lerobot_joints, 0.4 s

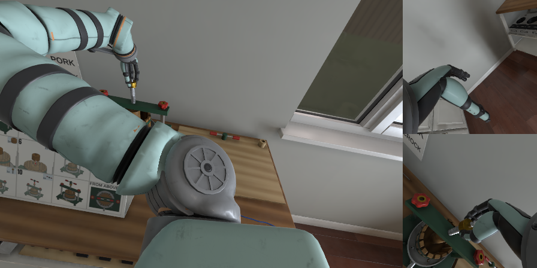R joints 119 29 104 100 -83 -60 -3, 344 -655 1067, 0 1 -100, 4 -100 -1, 22, tips 12 21 104, 18 55 106, 3 56 105. L joints -15 92 49 125 115 -93 62, 396 396 1072, 0 0 -100, -100 0 0, 81, tips 13 10 103, 18 -89 104, 3 -89 105. Torso joints 210. Base. Head -85 38. Camera 88 -86 1344, -3 -79 -62, -98 -9 17
{"right_j1.pos": 118.9, "right_j2.pos": 28.6, "right_j3.pos": 104.4, "right_j4.pos": 100.4, "right_j5.pos": -83.5, "right_j6.pos": -59.6, "right_j7.pos": -3.3, "right_grip.pos": 28, "right_thumb_x.pos": 12.0, "right_thumb_y.pos": 20.7, "right_thumb_z.pos": 104.0, "right_index_x.pos": 18.0, "right_index_y.pos": 54.9, "right_index_z.pos": 105.7, "right_middle_x.pos": 3.2, "right_middle_y.pos": 56.3, "right_middle_z.pos": 105.2, "left_j1.pos": -15.4, "left_j2.pos": 91.7, "left_j3.pos": 49.4, "left_j4.pos": 125.3, "left_j5.pos": 114.6, "left_j6.pos": -92.9, "left_j7.pos": 61.7, "left_grip.pos": 100, "left_thumb_x.pos": 12.7, "left_thumb_y.pos": 10.3, "left_thumb_z.pos": 103.3, "left_index_x.pos": 17.8, "left_index_y.pos": -89.0, "left_index_z.pos": 104.3, "left_middle_x.pos": 3.5, "left_middle_y.pos": -89.5, "left_middle_z.pos": 105.3, "t1.pos": 210.5, "forward.pos": 0.0, "left.pos": 0.0, "turn_left.pos": 0.0, "pan.pos": -85.0, "tilt.pos": 38.0}

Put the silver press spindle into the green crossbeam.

{"right_j1.pos": 108.8, "right_j2.pos": 29.4, "right_j3.pos": 100.3, "right_j4.pos": 82.8, "right_j5.pos": -103.5, "right_j6.pos": -82.7, "right_j7.pos": 70.3, "right_grip.pos": 9, "right_thumb_x.pos": 16.0, "right_thumb_y.pos": 39.5, "right_thumb_z.pos": 98.0, "right_index_x.pos": 16.9, "right_index_y.pos": 39.4, "right_index_z.pos": 100.4, "right_middle_x.pos": 3.9, "right_middle_y.pos": 49.5, "right_middle_z.pos": 102.6, "left_j1.pos": -15.4, "left_j2.pos": 91.7, "left_j3.pos": 49.3, "left_j4.pos": 125.2, "left_j5.pos": 114.6, "left_j6.pos": -92.8, "left_j7.pos": 61.6, "left_grip.pos": 100, "left_thumb_x.pos": 12.7, "left_thumb_y.pos": 10.3, "left_thumb_z.pos": 103.3, "left_index_x.pos": 17.8, "left_index_y.pos": -89.0, "left_index_z.pos": 104.3, "left_middle_x.pos": 3.5, "left_middle_y.pos": -89.5, "left_middle_z.pos": 105.3, "t1.pos": 210.5, "forward.pos": 0.0, "left.pos": 0.1, "turn_left.pos": 0.0, "pan.pos": -84.9, "tilt.pos": 38.0}
